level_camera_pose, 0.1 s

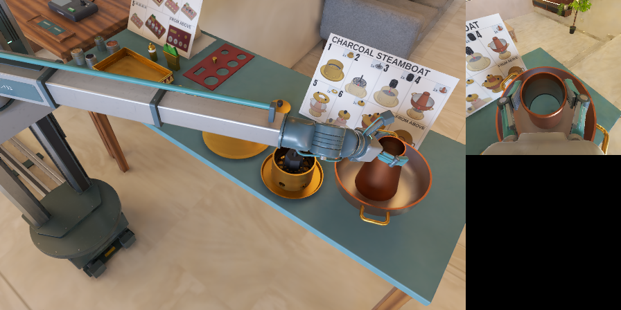R 392 696 574, 86 44 24, 27 0 -96, 72. Base. Camera 936, -2 78 63, 100 3 0
R598674394586544524527500404072 B500500500

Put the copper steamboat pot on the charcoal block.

R597673394587544524527500404054
